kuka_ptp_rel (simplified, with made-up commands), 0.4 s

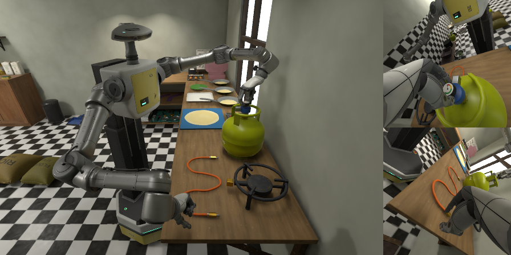R joints 24 62 -14 87 105 -82 -105, 597 -447 89, 38 13 -91, -32 95 0, 17, tips 15 27 134, 16 74 136, 7 47 80, -11 44 71. L joints 91 51 -73 74 136 -92 -83, 655 173 331, 0 0 -100, 62 79 0, 33, tips 14 -24 134, 26 -74 135, 7 -74 135, -11 -47 60. Torso joints 717. Base. Camera 816 -849 732, -38 79 -49, 90 43 -3

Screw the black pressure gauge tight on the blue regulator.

R: PTP_REL {A1 0.04, A2 -0.04, A3 -0.03, A4 -0.09, A5 -0.02, A6 -0.01, A7 -0.04}
L: PTP_REL {A1 0.74, A2 8.39, A3 -4.07, A4 12.65, A5 -2.02, A6 20.18, A7 23.35}
L: GRIP(42.2)
L: SET_thumb({thumb_x -1.0, thumb_y 5.7, thumb_z 0.3})
L: SET_index({index_x 0.2, index_y -6.2, index_z 0.1})
L: SET_middle({middle_x 0.0, middle_y -6.3, middle_z 0.3})
L: SET_ring({ring_x 0.0, ring_y 0.2, ring_z 2.2})
